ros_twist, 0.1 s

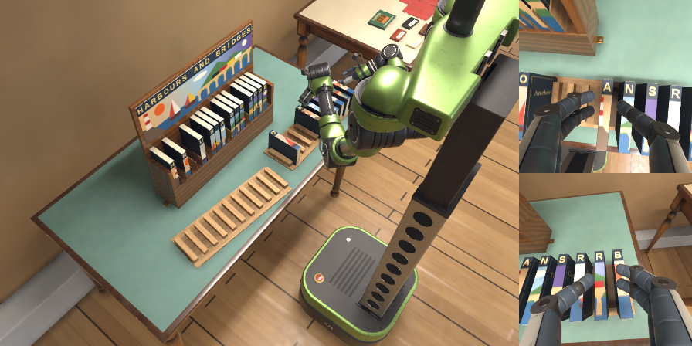R 478 -403 187, 71 0 -71, -1 -100 0, 29, tips 0 -24 145, 12 22 147, -12 22 147. L 531 -201 181, 33 7 -94, -1 -100 -7, 30, tips 0 24 146, 12 -23 147, -12 -22 146. Base. Camera -154 982 1480, 37 -47 -80, -78 -62 0

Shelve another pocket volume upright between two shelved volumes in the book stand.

right_twist: {linear: {x: 0.001, y: -0.004, z: -0.002}, angular: {x: 0.00, y: 0.00, z: 0.00}}
right_gripper: {position: 0.030}
right_thumb: {thumb_x: 0.000, thumb_y: 0.000, thumb_z: 0.000}
right_index: {index_x: 0.000, index_y: 0.000, index_z: 0.000}
right_middle: {middle_x: 0.000, middle_y: 0.000, middle_z: 0.000}
left_twist: {linear: {x: 0.001, y: -0.003, z: -0.041}, angular: {x: -0.01, y: 0.16, z: 0.00}}
left_gripper: {position: 0.030}
left_thumb: {thumb_x: 0.000, thumb_y: 0.000, thumb_z: 0.000}
left_index: {index_x: 0.000, index_y: 0.000, index_z: 0.000}
left_middle: {middle_x: 0.000, middle_y: 0.000, middle_z: 0.000}
cmd_vel: {linear: {x: 0.000, y: 0.000}, angular: {z: 0.00}}
